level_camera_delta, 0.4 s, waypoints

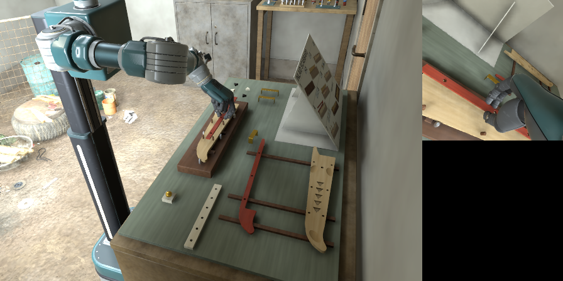R 16 608 992, 0 100 0, 93 0 -37, 11, tips 15 34 124, 24 59 125, 7 59 125, -10 43 56, -22 42 51. Base. Camera 700, -3 59 81, 100 4 0

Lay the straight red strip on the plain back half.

R504506499499500501489t501510497i499495499m500496498r500499500l500500500 B500500500
